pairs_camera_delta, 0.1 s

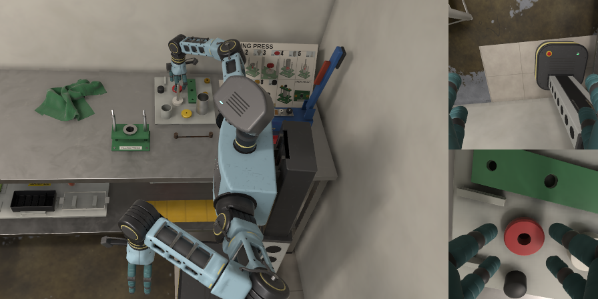R -214 -306 2022, -10 62 78, 35 75 -56, 47, tips 18 -32 132, 19 32 131, -19 31 131, -19 -32 131. L -204 289 1107, -10 62 78, 2 -78 63, 112, tips 19 66 131, 19 -66 131, -19 -66 131, -19 66 131. Base. Camera 1450, 10 -62 -78

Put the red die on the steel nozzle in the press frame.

R: position x=+0 y=+4 z=+4 rotation rx=+0.2 ry=+0.0 rz=+0.2 thumb thumb_x=+0 thumb_y=+0 thumb_z=+0 index index_x=+0 index_y=+0 index_z=+0 middle middle_x=+0 middle_y=+0 middle_z=+0 ring ring_x=+0 ring_y=+0 ring_z=-1 | L: position x=+0 y=+0 z=+0 rotation rx=+0.1 ry=+0.0 rz=+0.0 | base forward=+0 left=+0 turn_left=+0.0
